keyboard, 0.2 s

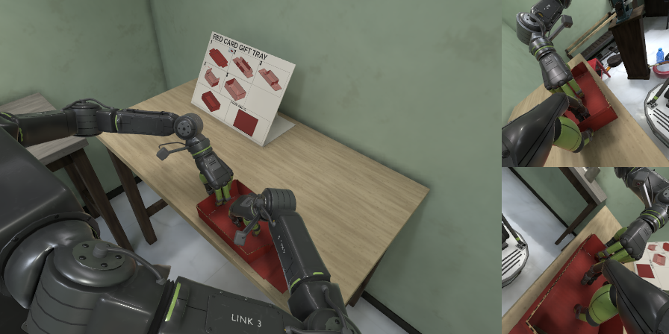R -12 702 496, 10 99 10, -74 1 68, 41, tips 15 19 124, 23 71 123, 6 81 125, -10 41 65, -21 40 58. L -104 685 584, 0 100 -3, -71 2 70, 12, tips 15 -36 122, 23 -63 124, 6 -64 124, -10 -41 62, -21 -40 57. Base. Camera 1538, 0 69 72, 100 0 0

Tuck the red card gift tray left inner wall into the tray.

R> z11 L> a1 f3 s2 k1 e1 j1 x12 thumb 1 -3 -1 index 0 2 0 middle 0 2 0 little 0 0 -1
